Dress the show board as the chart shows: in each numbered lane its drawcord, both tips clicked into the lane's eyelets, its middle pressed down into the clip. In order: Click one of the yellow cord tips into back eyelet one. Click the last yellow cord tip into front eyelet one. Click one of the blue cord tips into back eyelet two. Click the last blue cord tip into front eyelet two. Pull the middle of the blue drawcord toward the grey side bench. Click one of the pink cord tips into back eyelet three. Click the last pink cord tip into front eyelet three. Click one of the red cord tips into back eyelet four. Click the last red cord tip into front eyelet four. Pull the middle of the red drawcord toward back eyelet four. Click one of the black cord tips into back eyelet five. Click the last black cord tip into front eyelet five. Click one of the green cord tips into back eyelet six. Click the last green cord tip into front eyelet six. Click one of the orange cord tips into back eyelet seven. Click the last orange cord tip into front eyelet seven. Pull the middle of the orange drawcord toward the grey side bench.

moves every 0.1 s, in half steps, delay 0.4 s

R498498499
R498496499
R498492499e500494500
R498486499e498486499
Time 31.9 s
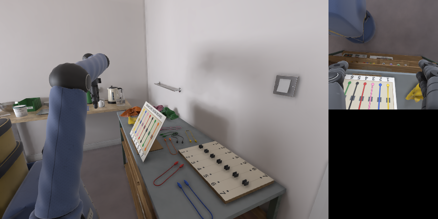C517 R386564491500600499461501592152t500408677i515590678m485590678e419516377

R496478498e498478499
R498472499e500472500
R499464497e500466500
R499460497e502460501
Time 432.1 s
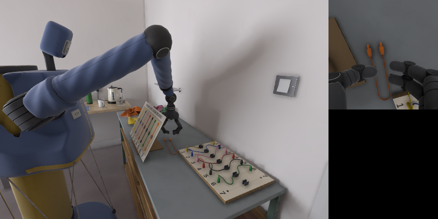C517 R509626499500600500600500499022t500477658i515521660m485522660e489482406

R496562501500510500500
R496558501e517542514
R497544503500504498500e511530513
R496530507
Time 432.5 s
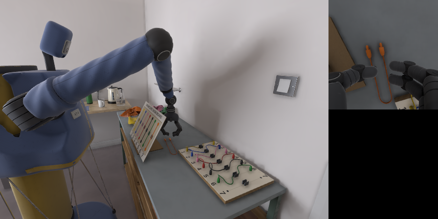C517 R509631499500600500600500496022t500477658i515521660m485522660e491485406

R495518511
R496506518
R492500523
R492500525
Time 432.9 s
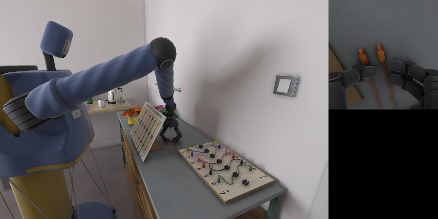C517 R508642499500600500600500491022t500477658i515521660m485522660e494493409

R492500523t500499501
R494500515
hold
hold
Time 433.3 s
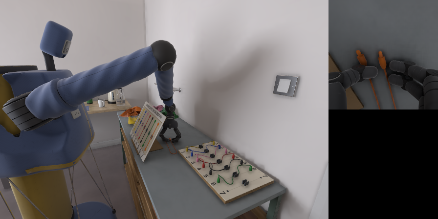C517 R508643503500600500600500491021t500478658i515521660m485522660e494495412

R500500500
Rt500503500i500496500m500496500
Rt500505500i500495500m500495500
Ri500495500m500495500
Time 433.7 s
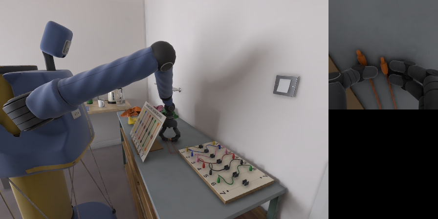C517 R507643505500600500600500491021t500477658i515521660m485522660e494495414

Rt500504500i500495500m500495500
Ri500495500m500495500
Rt500503500i500495500m500495500
Rt500503500i500495500m500495500
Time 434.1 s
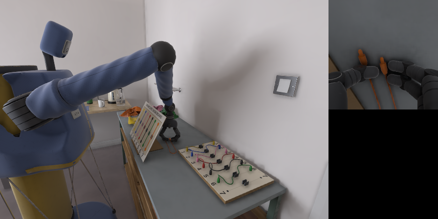C517 R507644505500600500600500491014t500481658i515518660m485518660e494495414

Rt500499500i500501500m500495500
Ri500501500m500495500
Rm500495500
Rm500495500
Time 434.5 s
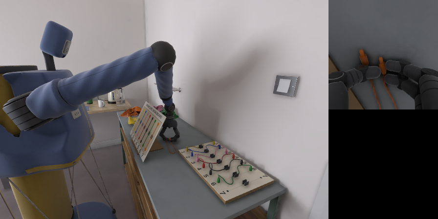C517 R507644505500600500600500491006t500484658i515513660m485512660e494495414

Rm500495500
Rt500502500i500499500m500499500
Rt500504499i500497499m500499499
hold
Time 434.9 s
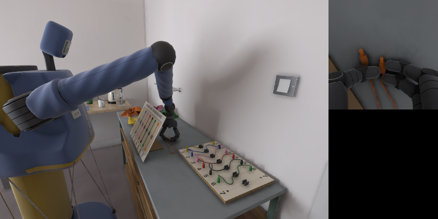C517 R507644505500600500600500491005t500482658i515513660m485508660e494495414

R498492500
R498484500t500503499
R498476501
R498472501500502500500
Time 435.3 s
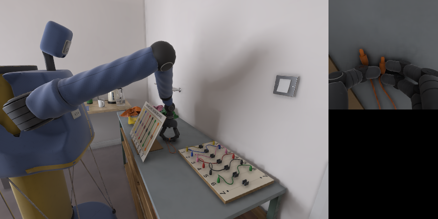C517 R507644505500600500600500491003t500483658i515513660m485506660e494495414

R498464501500506500500
R498458501500510500500
R498462501500512500500m500498499
R498472501500510502500
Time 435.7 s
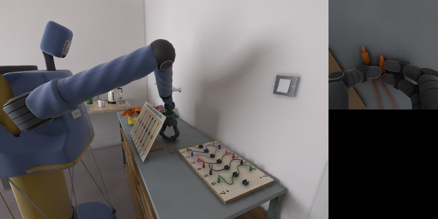C517 R507640505500600500600500491001t500485658i515512660m485506660e493494413

R498484501
R500492502498502500500
hold
Rt500502499i500498499
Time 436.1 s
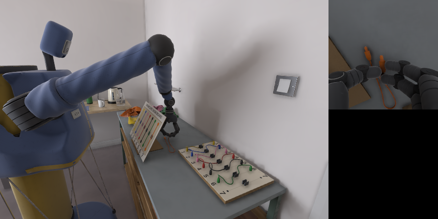C517 R507633505500600500599500484001t500485658i515512660m485506660e492490411

hold
hold
hold
hold
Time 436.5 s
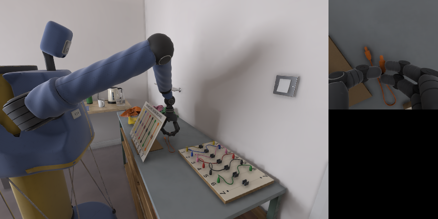C517 R507632505500600500598500483001t500485658i515512660m485505659e492489411

Ri500497499
hold
hold
hold
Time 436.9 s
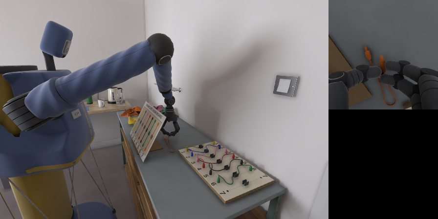C517 R507632505500600500598500483001t500485658i515512660m485505659e492489411

hold
hold
hold
hold
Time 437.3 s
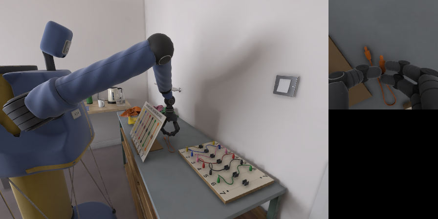C517 R507632505500600500598500483001t500485658i515512660m485505659e492489411

hold
hold
hold
hold
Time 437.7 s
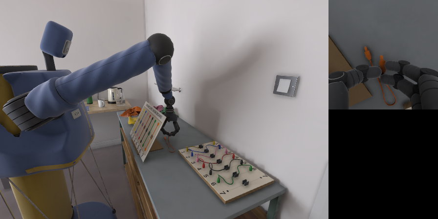C517 R507632505500600500598500483001t500485658i515512660m485505659e492489411

R500474502502502499500
R503448505503506497500
R507418506506508493500
R510402509506508493500
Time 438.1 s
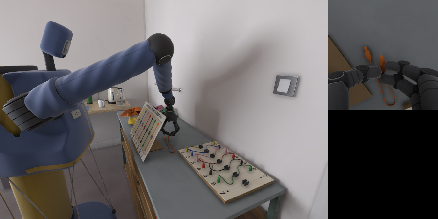C517 R507632505500600500598500483001t500485658i515512660m485505659e492489411

R516384512506508491500
R517376514506510491500e465436475
R517372514508510492500e463436475
R517372514508510492500e463442475
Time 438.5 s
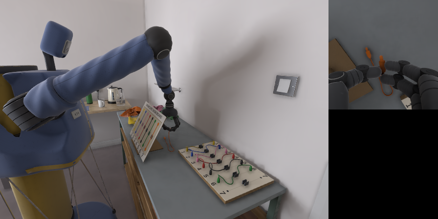C517 R509620506504600503598497479001t500485658i515512660m485505659e489483408

R519372515508512492500e465446475
R520374513508512492500e464450477
R516374512511514490500e462450479
R512374511511514490500
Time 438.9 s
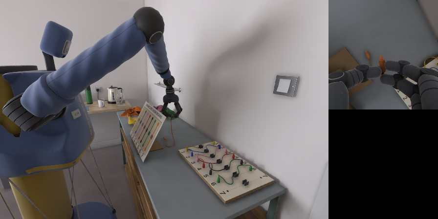C517 R513594509510599508596493472001t500485658i515512660m485505659e482469402

R508372508510514492500
R503372503510514492500
R499374494510514492500
R497376485508514492500
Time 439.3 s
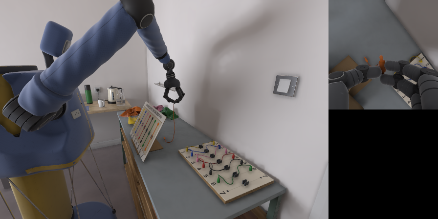C517 R517568511518597514592489462001t500485658i515512660m485505659e474458396

R499386471508514494500
R497398462508514494500
R499420451507514496500
R497444442505514497500e472482446
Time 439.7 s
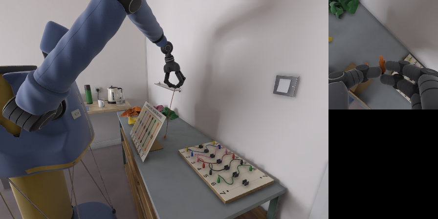C517 R519541511525595519587487452001t500485658i515512660m485505659e465448390

R498472430502514499500
R498488421500514500500
R499498409500516500500
R499498401500516500500
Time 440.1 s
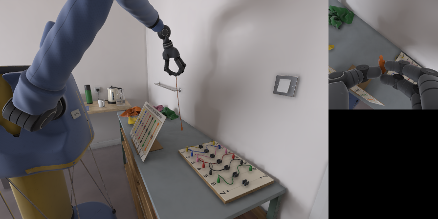C517 R519522501530593522581487443001t500485658i515512660m485504659e457441379

R498498388498516500500e475508414
R498498380498516501500e469508413
R499498376496516501500e469510413
R499498376496516499500e469514413
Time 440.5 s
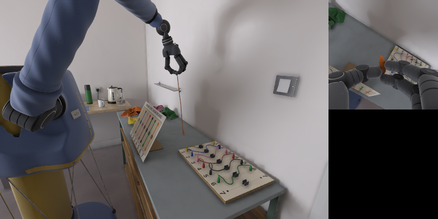C517 R519520483533592520574487434001t500485658i515512660m485504659e452440365

R498498378496514499500e467516416
R499498376496516501500e464518419
R499496376496516501500e463520423
R499498376494516499500e462522425
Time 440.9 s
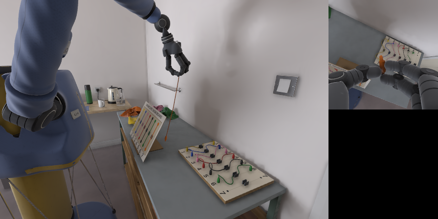C517 R520519457535592515566487426001t500485658i515512660m485504659e446442346

R499498376494514499500e462524427
R498498378494514501500e463526432
R499496376494516501500e462526435
R498496378494516501500e459524439
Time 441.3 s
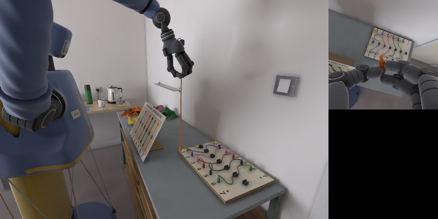C517 R520520431537592510558486419001t500485658i515512660m485504659e438446328

R498496387494514501500e446506452
R498498395494514501500e448502461
R498496407494512501500e461510464
R500500414496512501500e474520463
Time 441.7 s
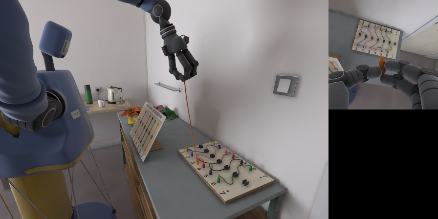C517 R521520404538592504549483414001t500485658i515512660m485504659e429451312

R502514424496512501500
R501534436497510503500
R500558449499508506500
R500570457499508506500e507540469
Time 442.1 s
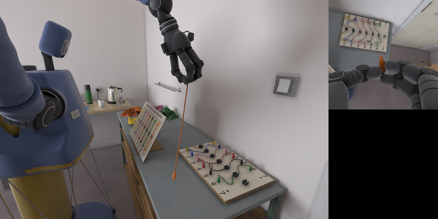C517 R521520382538593498541481411001t500485658i515512660m485504659e419453302

R498564467499508506500e508534477
R497546479501506504500e507528481
R496524491
hold
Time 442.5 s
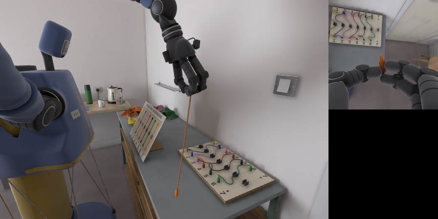C517 R521529368534594495535482408001t500485658i515512660m485504659e418460295

hold
hold
hold
hold
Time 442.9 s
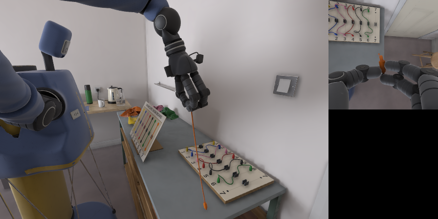C517 R521538363532595494533484407001t500485658i515512660m485504659e419465291

R500496502
hold
R497494503
hold
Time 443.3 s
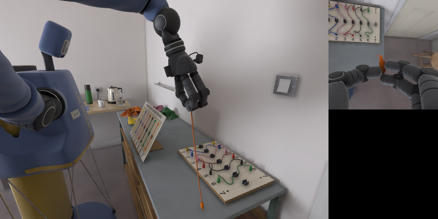C517 R521538364532595494533483407001t500485658i515512660m485504659e419465291

hold
hold
R498498501
hold
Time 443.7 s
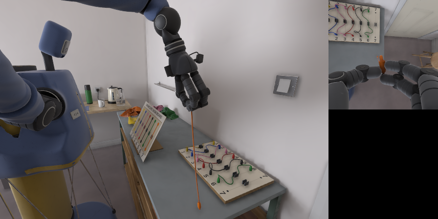C517 R521538364532595494533483407001t500485658i515512660m485504659e419465291

hold
hold
hold
hold
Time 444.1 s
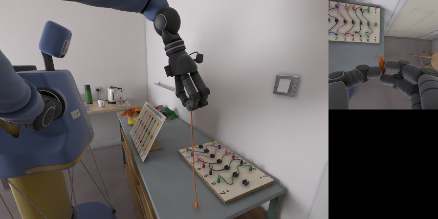C517 R521538364532595494533483407001t500485658i515512660m485504659e419465291

hold
hold
hold
hold
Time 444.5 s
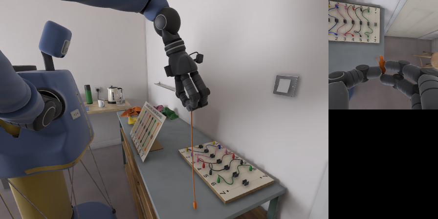C517 R521538364532595494533483407001t500485658i515512660m485504659e419465291

hold
hold
hold
hold
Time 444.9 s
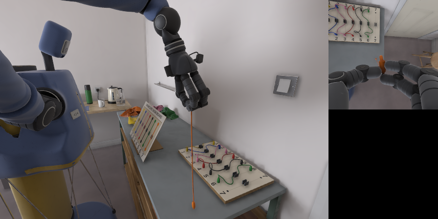C517 R521538364532595494533483407001t500485658i515512660m485504659e419465291

hold
hold
hold
hold
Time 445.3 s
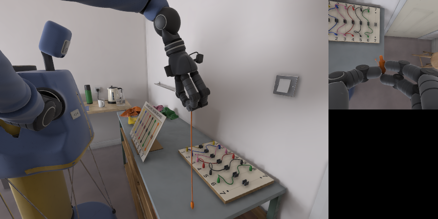C517 R521538364532595494533483407001t500485658i515512660m485504659e419465291

hold
hold
hold
hold
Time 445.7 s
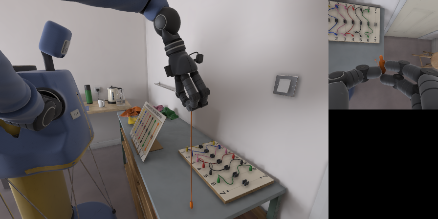C517 R521538364532595494533483407001t500485658i515512660m485504659e419465291

hold
hold
hold
hold
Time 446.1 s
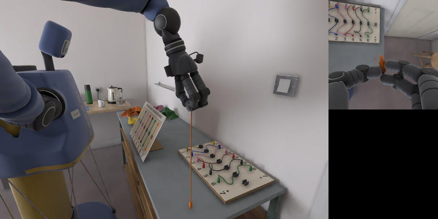C517 R521538364532595494533483407001t500485658i515512660m485504659e419465291

hold
hold
hold
hold
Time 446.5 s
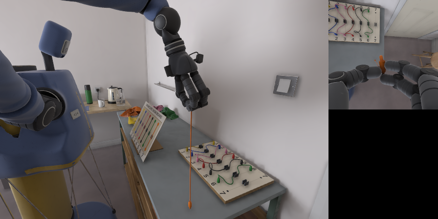C517 R521538364532595494533483407001t500485658i515512660m485504659e419465291

R512500509
R531502516502500500500
R556508526504498501500
R573512532504498501500
